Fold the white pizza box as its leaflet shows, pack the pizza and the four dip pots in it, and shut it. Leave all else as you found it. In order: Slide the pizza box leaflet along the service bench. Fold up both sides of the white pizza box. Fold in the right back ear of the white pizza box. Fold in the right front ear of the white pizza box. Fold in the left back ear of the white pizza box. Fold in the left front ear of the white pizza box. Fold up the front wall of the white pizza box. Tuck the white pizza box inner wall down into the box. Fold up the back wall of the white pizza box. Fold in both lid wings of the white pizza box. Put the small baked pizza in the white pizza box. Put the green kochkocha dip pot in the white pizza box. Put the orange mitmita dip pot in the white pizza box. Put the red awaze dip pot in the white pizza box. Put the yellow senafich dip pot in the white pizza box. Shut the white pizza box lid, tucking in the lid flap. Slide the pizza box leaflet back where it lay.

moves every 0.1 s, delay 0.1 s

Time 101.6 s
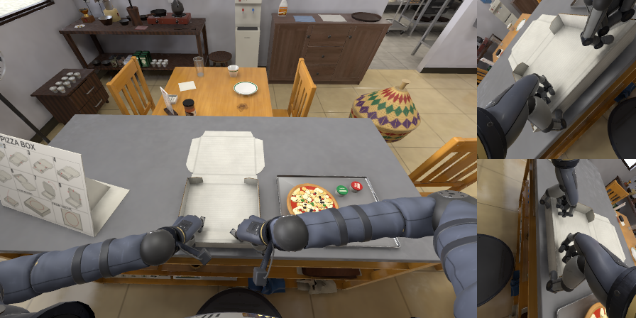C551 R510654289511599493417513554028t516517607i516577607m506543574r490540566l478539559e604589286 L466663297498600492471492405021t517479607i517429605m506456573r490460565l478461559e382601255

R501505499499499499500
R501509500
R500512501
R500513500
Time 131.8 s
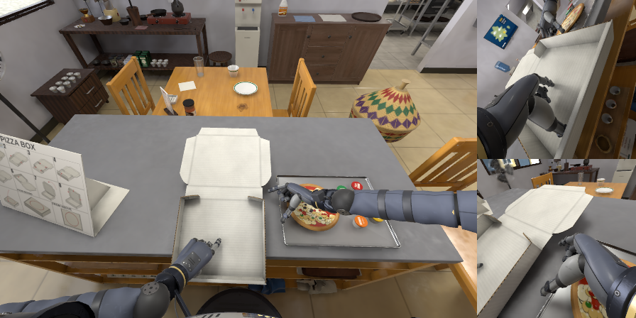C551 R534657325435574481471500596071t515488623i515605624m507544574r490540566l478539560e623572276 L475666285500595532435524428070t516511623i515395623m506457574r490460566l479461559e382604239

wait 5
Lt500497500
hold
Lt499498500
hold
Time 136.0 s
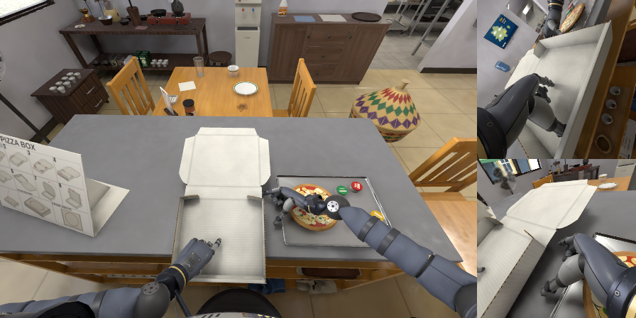C551 R528662325428566479472500596072t515488623i516606624m507544574r490540566l478539560e613609248 L475666285500595532435524428069t516509623i515395623m506457574r490460566l479461559e382604239

R488497504497492511500
R493497503498494507500
hold
hold
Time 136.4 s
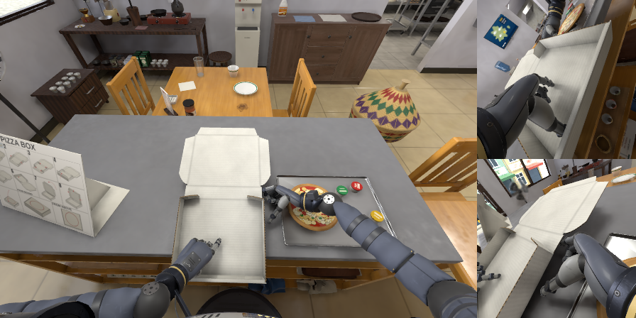C551 R522660326420553470465500594072t515488623i516606624m507544574r490540566l478539560e606615250 L475666285500595532435524428069t516509623i515395623m506457574r490460566l479461559e382604239

hold
hold
hold
hold
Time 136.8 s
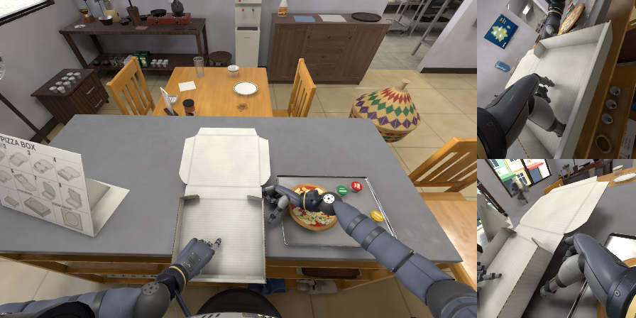C551 R522660326420553470465500594072t515488623i516606624m507544574r490540566l478539560e606615251 L475666286500595532435524428069t515509623i515395623m506457574r490460566l479461559e382604239

hold
hold
Lt499498500
hold
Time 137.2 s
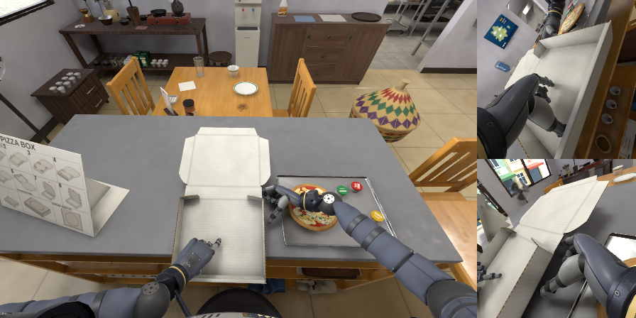C551 R522660326420553470465500594072t515488623i516606624m507544574r490540566l478539560e606615250 L475666285500595532435524428069t516509623i515395623m506457574r490460566l479461559e382604239

hold
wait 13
Lt499499500
hold
hold
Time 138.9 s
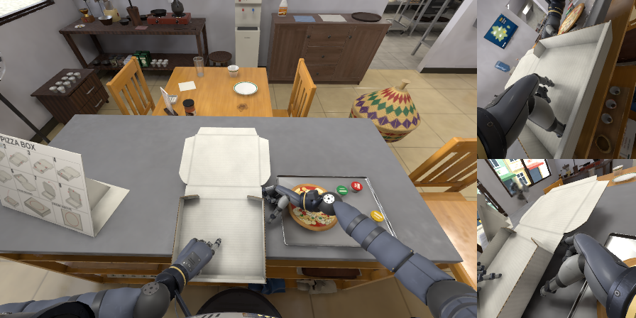C551 R522660326420553470465500594072t515488623i516606624m507544574r490540566l478539560e606615250 L475666285500595532435524428069t516509622i515395623m506457574r490460566l479461559e382604239

hold
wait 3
L507496508500507502500
L514490515499514504500
L517488517498517504500
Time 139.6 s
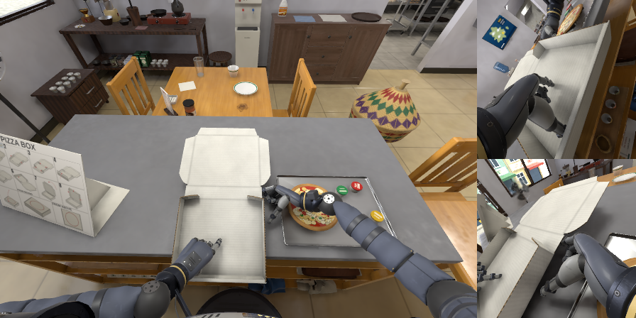C551 R522660326420553470465500594072t515488623i516606624m507544574r490540566l478539560e606615251 L476665287500595532432523431069t515509622i515395623m506457574r490460566l479461559e382604241

L517487515497517505500
L516487515498516505500
Ri499499500 L515488515499516505500
L509492516503515505500t500502501
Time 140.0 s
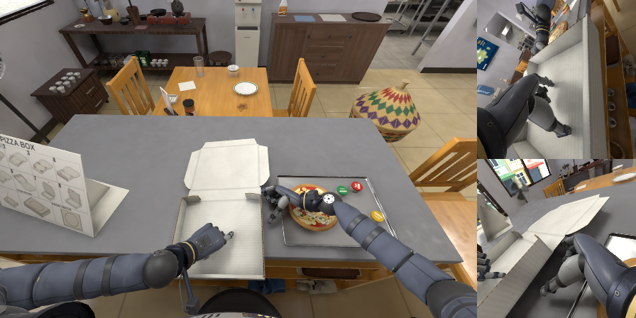C551 R522660325420553470465500594072t515488623i515606624m507544574r490540566l478539560e606615250 L483660293500596529415515450068t515508622i515395623m506457574r490460566l479461559e384603255

L503495517507514505500t500503501
L500497517508513505500t501503500
Ri501501500 L500498517508513505500
L500498518509513506500
